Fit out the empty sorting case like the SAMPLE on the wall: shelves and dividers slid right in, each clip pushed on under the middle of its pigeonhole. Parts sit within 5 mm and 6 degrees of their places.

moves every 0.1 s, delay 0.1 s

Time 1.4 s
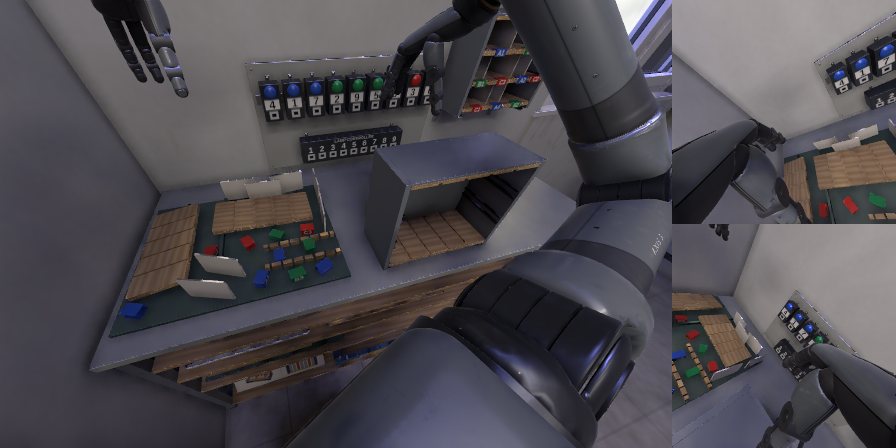C545 R537535369500600499439500579096t517487622i529606624m506607625r482607621e602548309 L436522353500600500561500421096t517513622i529394623m506393625r482393621e422503254 E462545

hold
L504502500499499496500
L511505501498498490500
L522510502496496481500
L533515502495495472500
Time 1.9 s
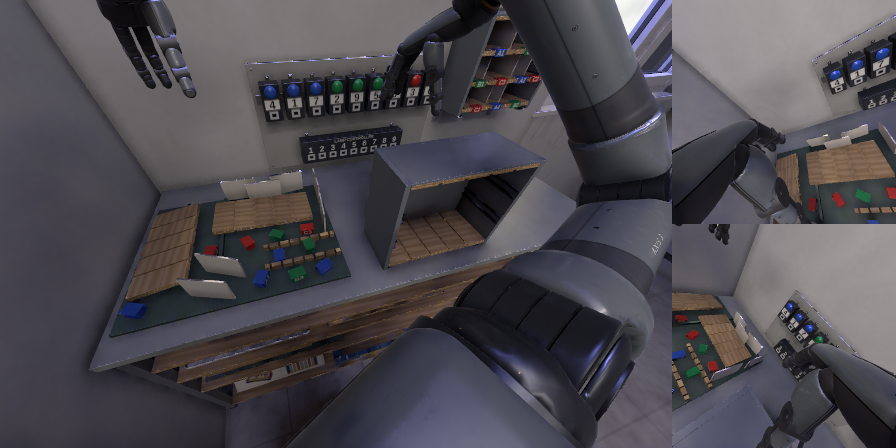C545 R537535370500600499439500579096t517487622i529606624m506607625r482607621e602548309 L440523353511599498563492423096t517513622i529394623m506393625r482393621e422504255 E462545

L539519503494494466500
L541520503493493464500
L541520502492492463500
L540518502492492463500
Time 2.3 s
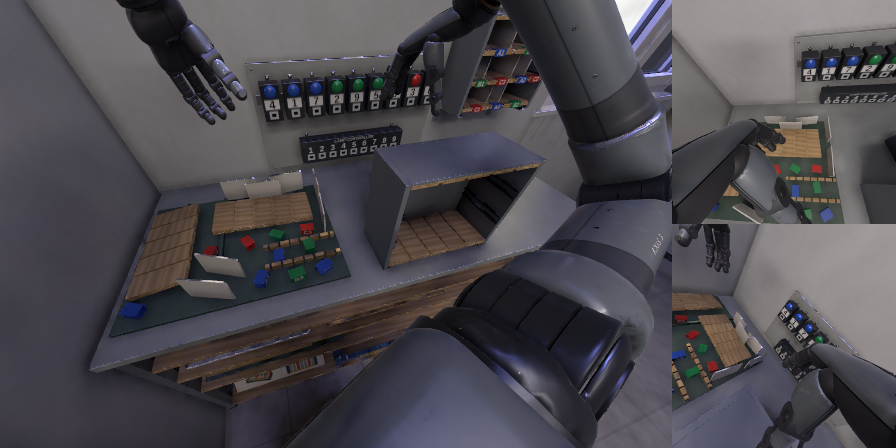C545 R538535370500600499439500579096t517487622i529606624m506607625r482607621e602548309 L459531354558581492556453432096t517513622i529394623m506393625r482393621e421513261 E462545

L535514501490493464500
L529509500488493465500
L523503500486492466500
L519499499484493466500
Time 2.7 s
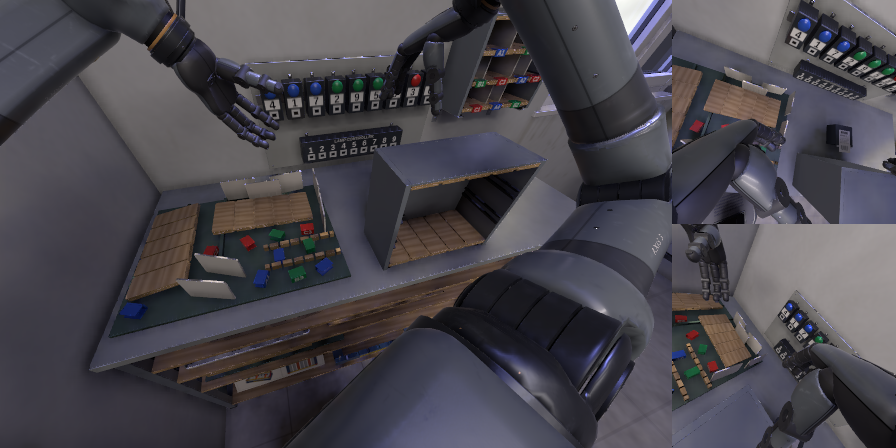C545 R538535370500600499439500579096t517487622i529606624m506607625r482607621e602548309 L475535355592538491528420448096t517513622i529394623m506393625r482393621e416529265 E462545

L515497499483493466500
L513496499483494467500
L509496499482495468500
L505496500481495468500
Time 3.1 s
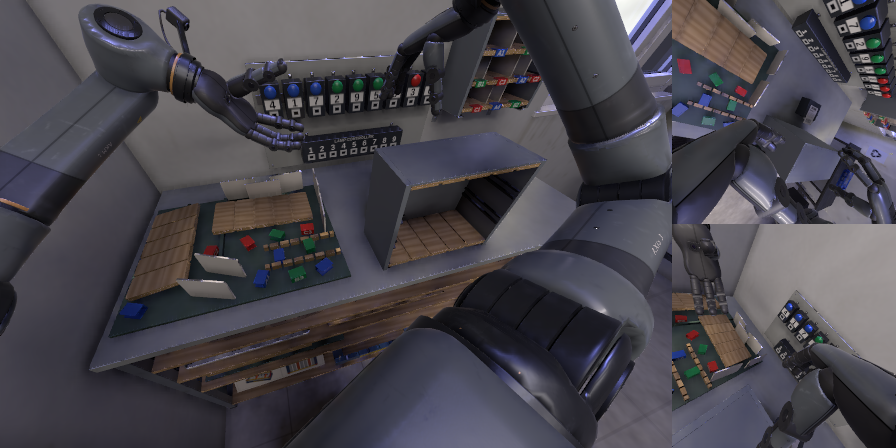C545 R538535370500600499439500579096t517487622i529606624m506607625r482607621e602548309 L482531355599486498486405473096t517513622i529394623m506393625r482393621e414545266 E462545

L500495501480496469500
L496495501480497469500
L493496501480498469500
L490498501480498469500
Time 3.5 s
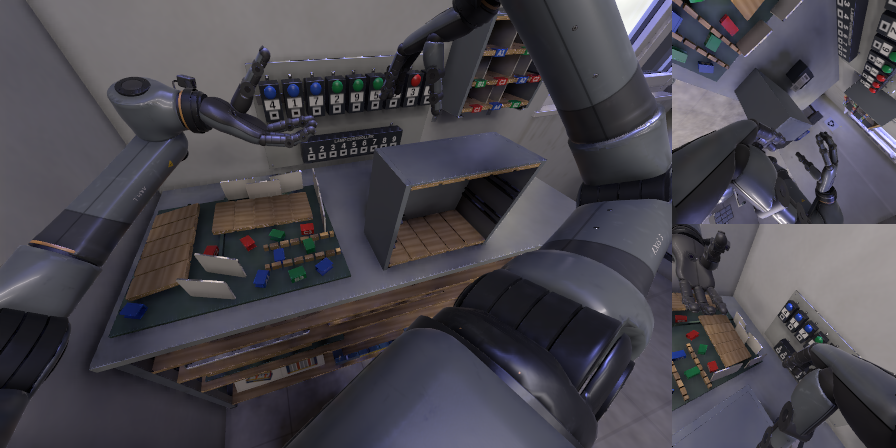C545 R538535370500600499439500579096t517487622i529606624m506607625r482607621e602548309 L480527356578440517439421502096t517513622i529394623m506393625r482393621e415566264 E462545

L488500501480499469500
L485501501479499468500
L484503500480499468500
L484504499480498469500
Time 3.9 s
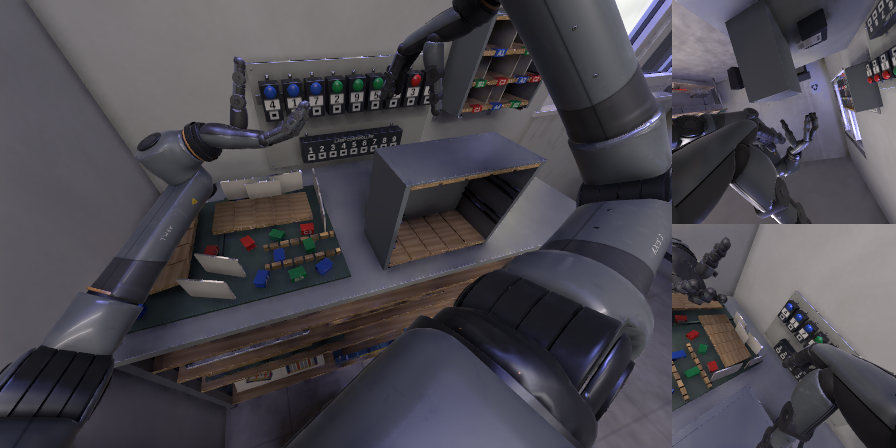C545 R538535370500600499439500579096t517487622i529606624m506607625r482607621e602548309 L472527357543420541410462520096t517513622i529394623m506393625r482393621e419585259 E462545

L484505497480497469500
L483505493480495469500
L481504489480491471500
L479501486479486474500
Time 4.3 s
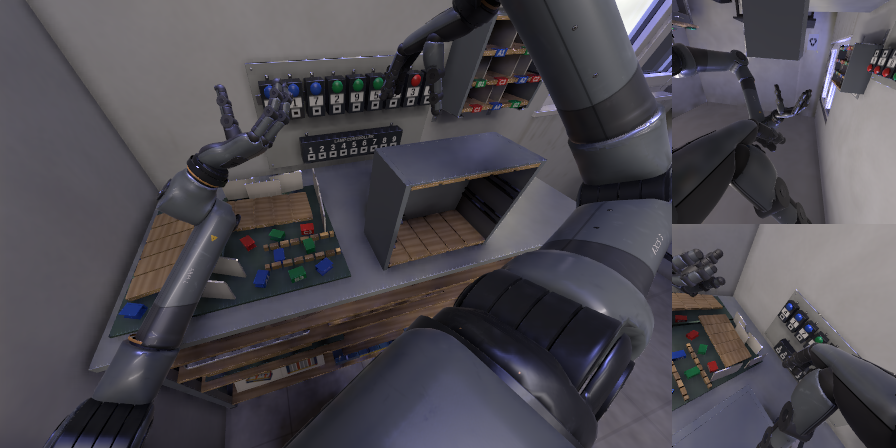C545 R538535370500600499439500579096t517487622i529606624m506607625r482607621e602548309 L463529356502427568402512516096t517513622i529394623m506393625r482393621e428603247 E462545

L472503484476482477500
L463507484475480480500
L456514486475481481500
L453522488474482481500
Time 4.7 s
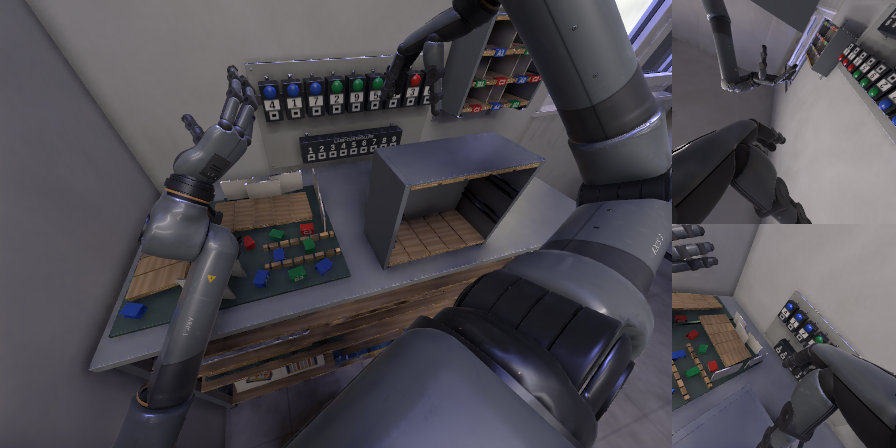C545 R537535370500600499439500579096t517487622i529606624m506607625r482607621e601548309 L449532351466456583410540484096t517513622i529394623m506393625r482393621e432612237 E462545

L454529489474484481500
L457534489476486480500e480499486
L459538489478487479500e480497487
L461540488479487479500
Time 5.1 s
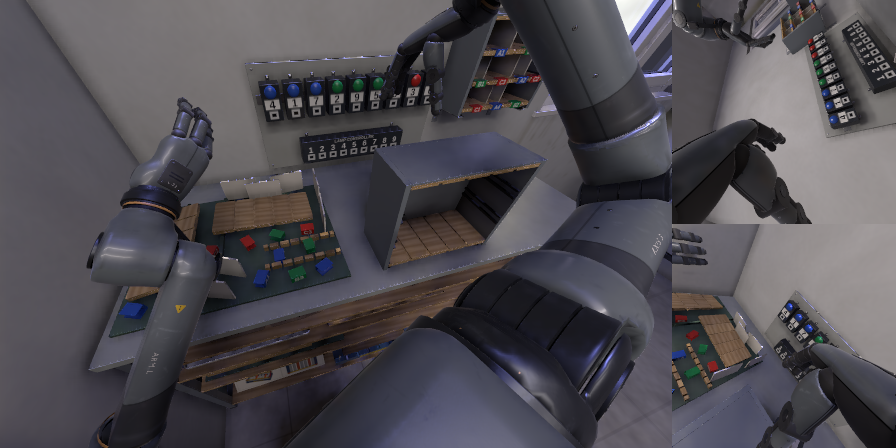C545 R538535370500600499439500579096t517487622i529606624m506607625r482607621e602548309 L429547346441502581431551448096t517513622i529394623m506393625r482393621e426614229 E462545

L465543486479488477500e494501491
L470545485480489476500e493500492
L472546484481488476500e498501493
L473547482481488476500
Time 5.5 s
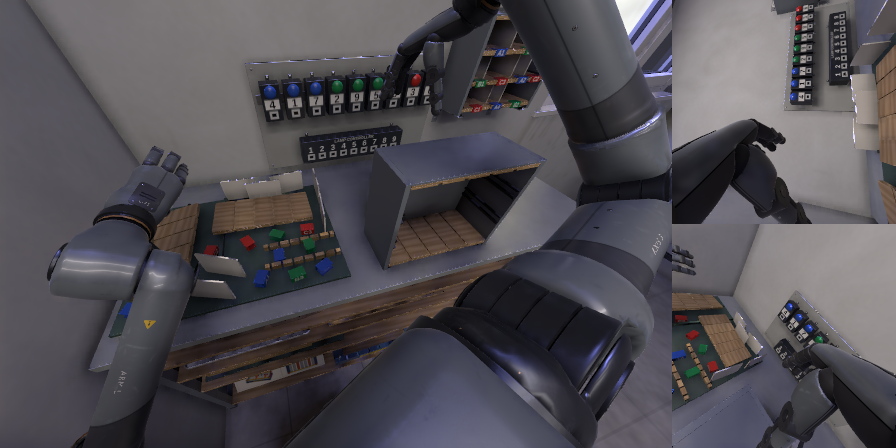C545 R538535370500600499439500579096t517487622i529606624m506607625r482607621e602548309 L413568339437547562461550423096t517513622i529394623m506393625r482393621e422614225 E462545

L479539484484490480500
L486528489489493485500
L492516494494495491500
hold
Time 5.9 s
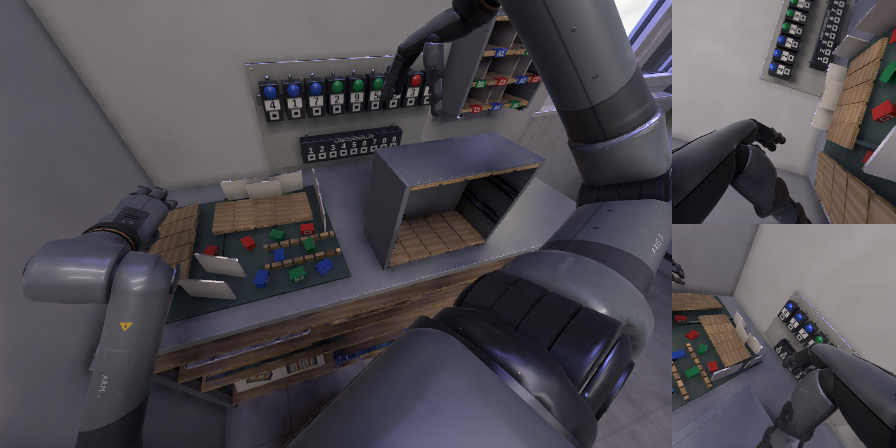C545 R538535370500600499439500579096t517487622i529606624m506607625r482607621e602548309 L406585332447573542484540410096t517513622i529394623m506393625r482393621e424615223 E462545

L499501499
hold
hold
E510499
E534498
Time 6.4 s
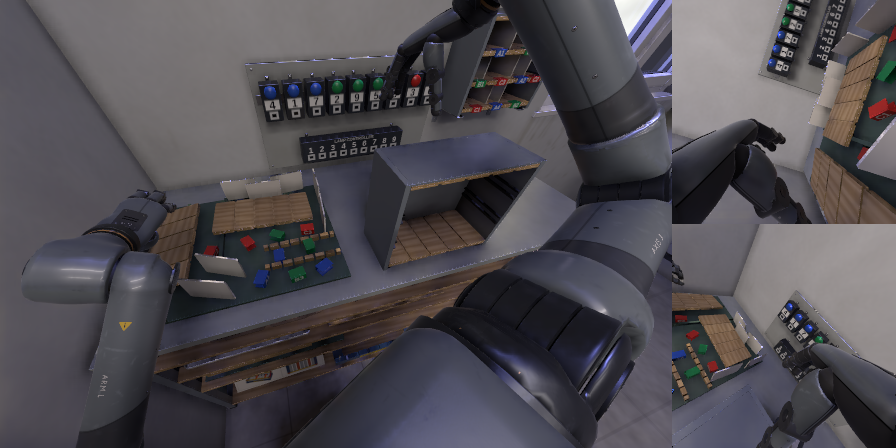C545 R538535369500600499439500579096t517487622i529606624m506607625r482607621e602548309 L406586332447574541485539409096t517513622i529394623m506393625r482393621e424616223 E462545

E567495
E598493
E619491
E624491
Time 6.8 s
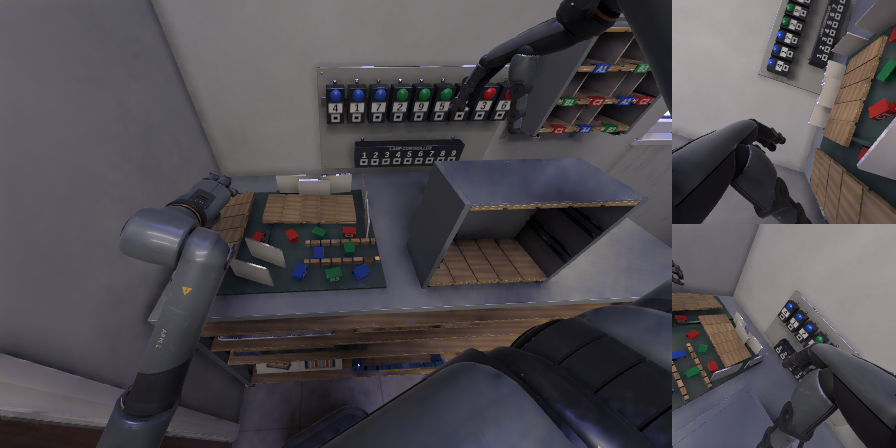C544 R577535352500600499465500594096t517487622i529606624m506607625r482607621e620549276 L439586355461574555459539417096t517513622i529394623m506393625r482393621e426616245 E479544

E613492
E585494
hold
hold
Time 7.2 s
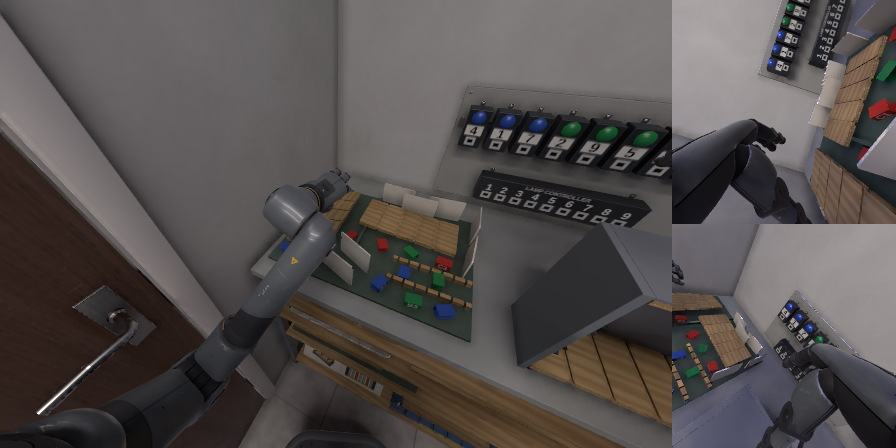C542 R623536305500600500510500600096t517487622i529606624m506607625r482607621e628549217 L501587369490574566427539444096t517513622i529394623m506393625r482393621e440617277 E505542

hold
hold
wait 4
R499500501
R496501503500500501500
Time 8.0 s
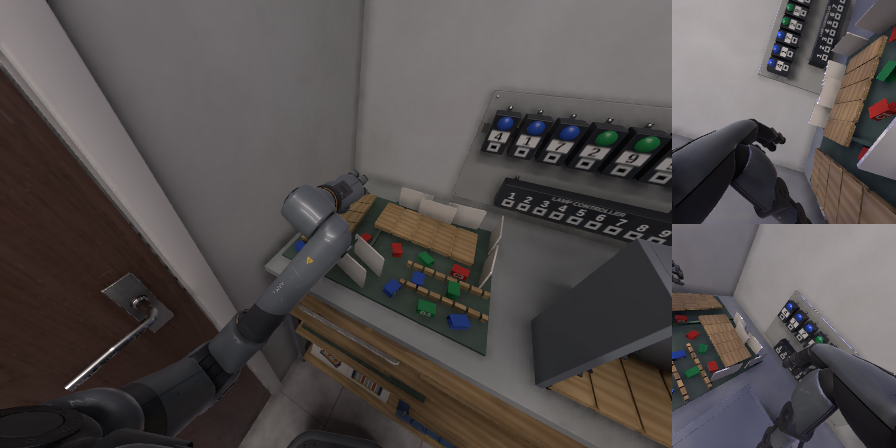C542 R627536300499600500514500599096t517487622i529606624m506607625r482607621e628550211 L508587369493574566425539448096t517513622i529394623m506393625r482393621e443617280 E508542

R493503506500500503500e501501505
R491505509500499504500e501501506
R488506512499499505500e501500507
R485507514499499506500e502502511
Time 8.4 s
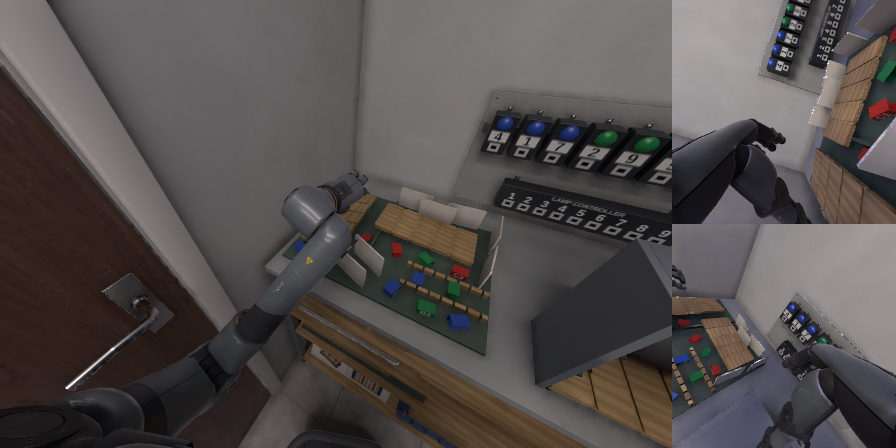C542 R623537303495600499514501599096t517487622i529606624m506607625r482607621e628549214 L508586369493574566425539447096t517513622i529394623m506393625r482393621e443617280 E508542

R482507516499500507500e502501512 L500499500
R479508517499500508500e502501513
R476509519498500508500e502500514
R474510520498500509500e501497514 Le501501501
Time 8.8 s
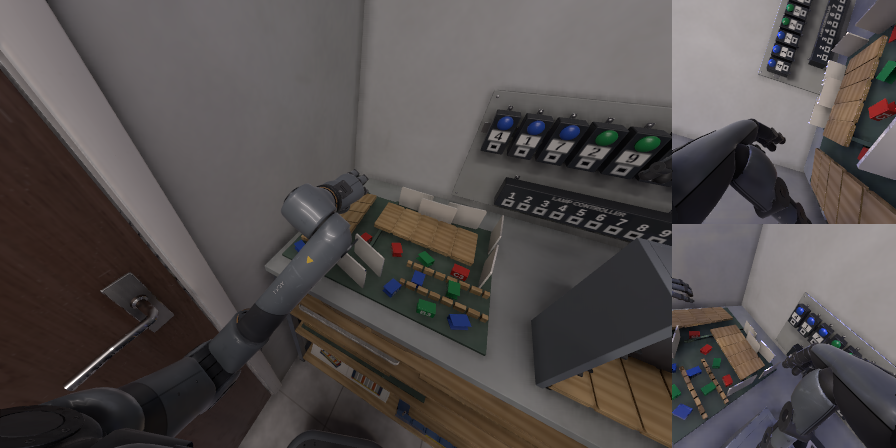C542 R616541309485599497513505599096t517487622i529606623m506607625r482607621e629550218 L508587368493574566425539448096t517513622i529394623m506393625r482393621e443617280 E508542

R471511520497500510500e501498515
R470510519496500510500e501498516
R468509518496501510500e500494517
R467510517495502510500e500496515
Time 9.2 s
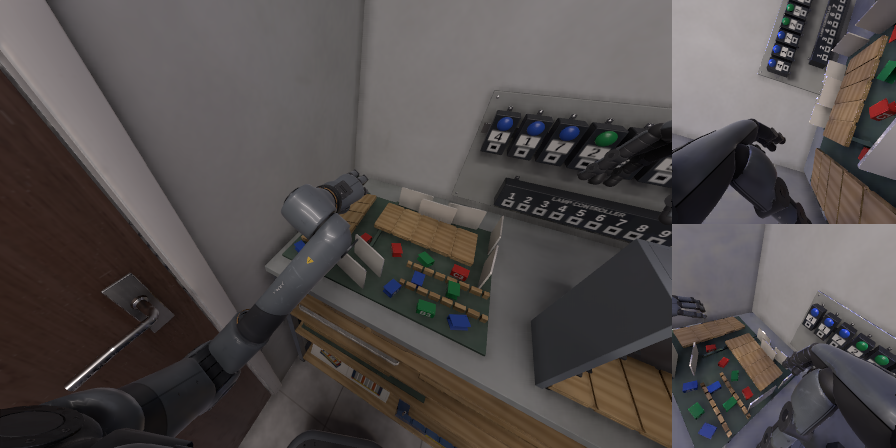C542 R603545318472596492512511599096t517487622i529606623m506607625r482607621e629548225 L508587368493574566425539448096t517513622i529394623m506393625r482393621e443617279 E508542

R467510516494503511500e499493517
R469509515493504510500e499491515
R470510514493505510500
R471509512493506510500e498490514
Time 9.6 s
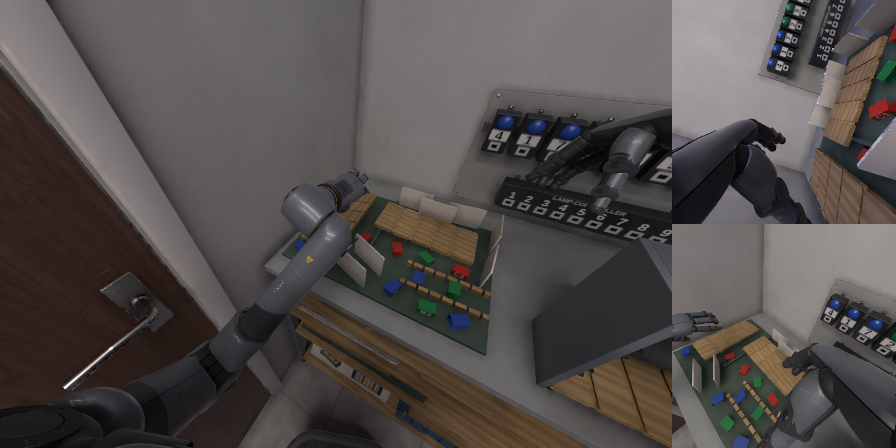C542 R587549325456588484513524596096t517487622i529606623m506607625r482607621e629543233 L508586368493574566425539448096t517513622i529394623m506393625r482393621e443617280 E508542

R472510510492507510500e498490511
R475509509492508509500e497487510
R478509508491509509500e497487508
R481508507491510508500e497487506
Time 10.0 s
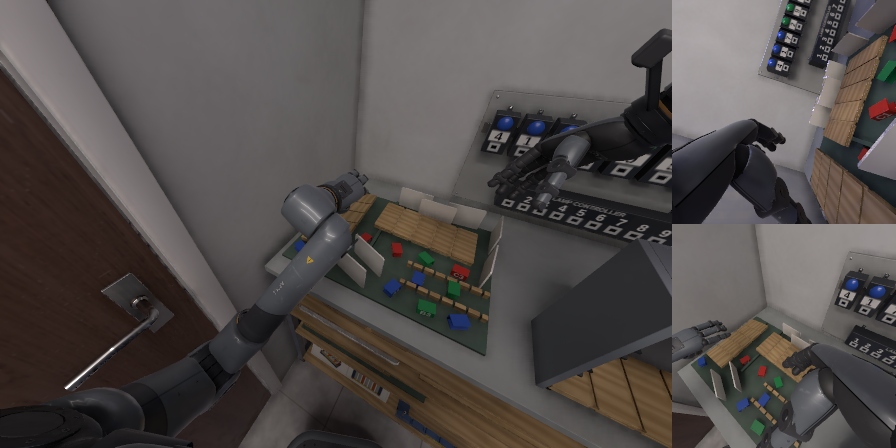C542 R575553329444580479518537591096t517487622i529606623m506607625r482607621e628540237 L508587368493574566425539447096t517513622i529394623m506393625r482393621e443617280 E508542

R484508506491510508500e497486504
R487507504491510508500e497487502
R489506504492511507500e497488501
R491506503492511507500e497489500
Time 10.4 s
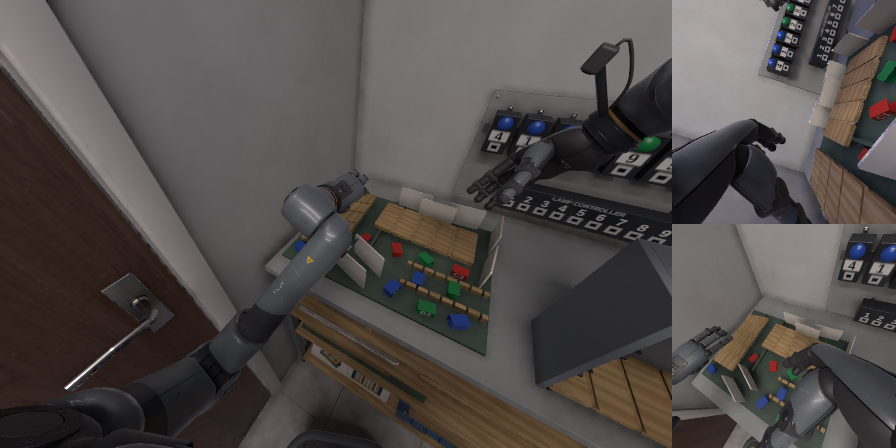C542 R567556332432569477525552582096t517487622i529606623m506607625r482607621e627534239 L508587368493574566425539448096t517513622i529394623m506393625r482393621e443617280 E508542

R493506503492511507500e497489500
R495505503493510506500e498491499
R496504502494510505500e498492499
R497504501494510505500e498493498
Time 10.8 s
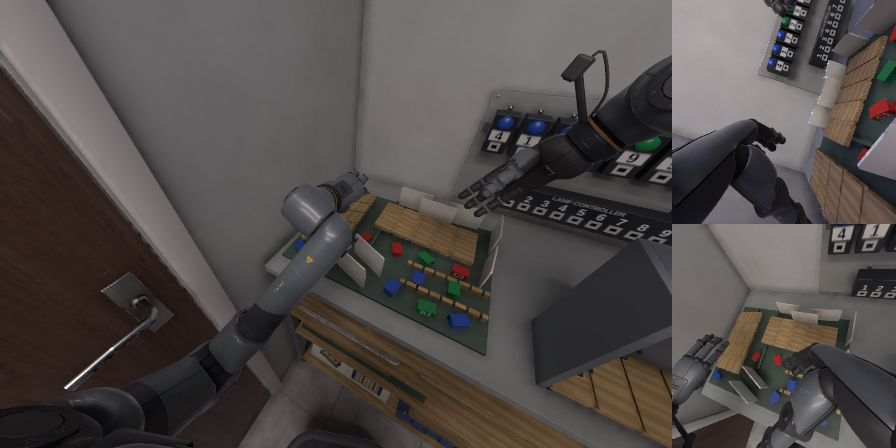C542 R564558334422560482532564570096t517487622i529606623m506607625r482607621e625530239 L508586368493574566425539448096t517513622i529394623m506393625r482393621e443617280 E508542

R498503501494508505500e498493498
R499503501495507504500
R500502501496507503500
R500502501497506503500e499497498
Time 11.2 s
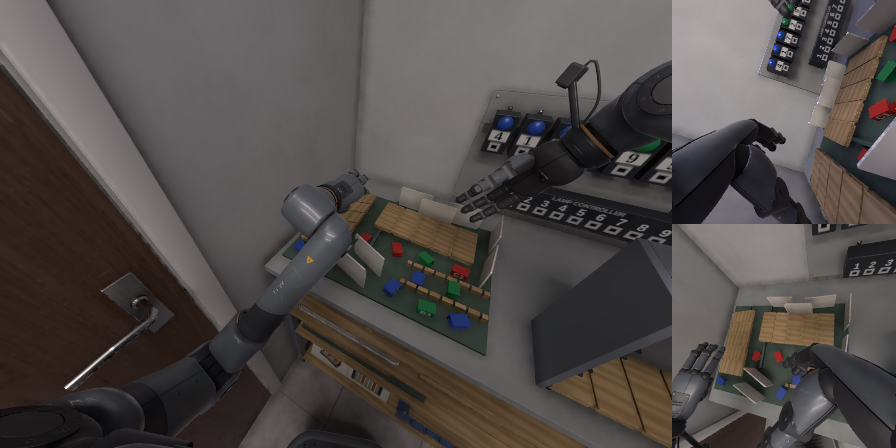C542 R562559334415552488536573558096t517487622i529606623m506607625r482607621e625527239 L508586368493574566425539448096t517513622i529394623m506393625r482393621e443617280 E508542

R500501501498504503500
R500500500498502502500
R500501500
R500501500500501500500
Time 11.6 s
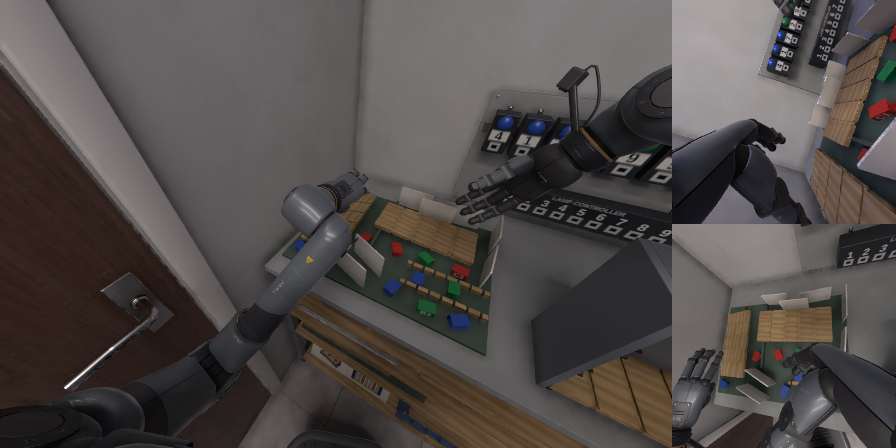C542 R562559335413549491537576554096t517487622i529606623m506607625r482607621e625526238 L508586369493574566425539448096t517513622i529394623m506393625r482393621e443617280 E508542

R500500500
hold
hold
Lt501500500i500499500
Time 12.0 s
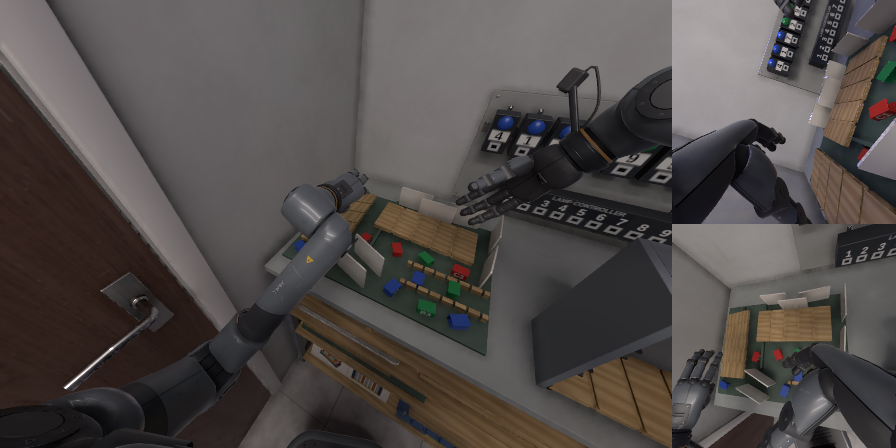C542 R562559335413549492537576554096t517487622i529606623m506607625r482607621e625526238 L508586369493574566425539448096t517513622i529394623m506393625r482393621e443617280 E508542

Lt520488503i501493497m500496500r500499500
Lt550459496i502480489m500486497r499492497
Lt559429478i503472482m500467488r498484493
Lt536411458i504468474m500467485r497471483
Lt498421456i502479482m500472482
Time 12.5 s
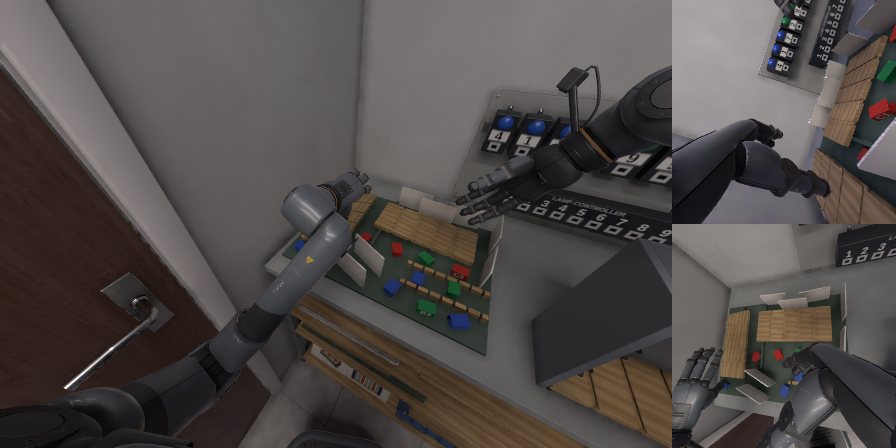C542 R562559335413549492537576554096t517487622i529606623m506607625r482607621e625526238 L508586368493574566425539448084t565478619i531379616m506377622r481385618e443617280 E508542

Lt481451471m500486489
Lt487483490i500499499m500492493r499495496
Lt494499502i499512512m500507506r500501500
Lt493514510i495542527m500545521r503528515
